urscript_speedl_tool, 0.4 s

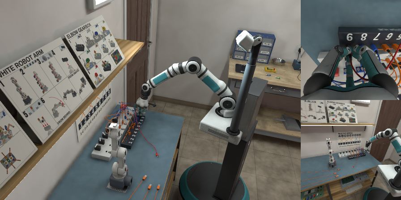R -29 1220 1729, -20 97 -9, -89 -22 -40, 8, tips 0 -6 145, 9 1 145, 4 12 143, -15 11 145, -13 -8 145. Base. Camera 1289, 3 53 85, 100 -5 0

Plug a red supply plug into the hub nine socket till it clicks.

speedl(in_tool([0.003, -0.012, 0.017, 0.00, 0.00, 0.00]), a=5)
rq_move(219)
set_thumb([0.000, 0.000, 0.000])
set_index([0.000, 0.000, 0.000])
set_middle([0.000, 0.000, 0.000])
set_ring([0.000, 0.000, 0.000])
set_little([0.000, 0.000, 0.000])
set_base([0.000, 0.000, 0.000])
